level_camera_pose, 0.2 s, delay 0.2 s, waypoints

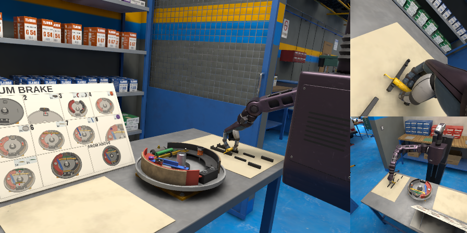R 265 352 1085, 9 99 -9, -73 12 67, 17, tips 13 23 105, 20 53 106, 5 54 105, -8 34 55, -18 33 50. Base. Camera 378, 2 22 98, 100 -8 0
R566588521509599491427512567017t500500500i500500500m500500500r500500500l500500500 B500500500

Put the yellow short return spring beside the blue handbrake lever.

R566589521508599492428512568000t500503499i500495499m500491499r500500499 B500501500
